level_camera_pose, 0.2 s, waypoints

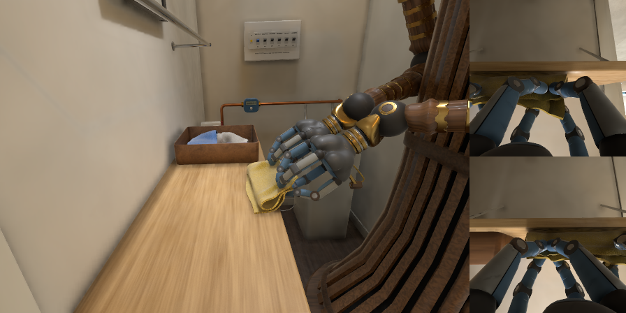R 121 291 681, -81 59 1, -43 -58 -70, 13, tips 0 -12 178, 9 -2 179, 0 21 179, -20 3 180. L 119 292 535, -81 58 2, 40 57 -72, 16, tips 0 17 176, 16 2 174, 1 -18 176, -18 -1 176. Base. Camera 1202, -1 36 93, 100 3 0
R530573420419559501457442430013t500500500i500500500m500500500r500500500 L530573384419558502540557428016t500500500i500500500m500500500r500500500 B500500500

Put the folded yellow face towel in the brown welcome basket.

R528567423420560501456443430000t500512493i481502487m501480489r522496488 L528567386420560502541557429001t500495497i491498495m500512494r511501494
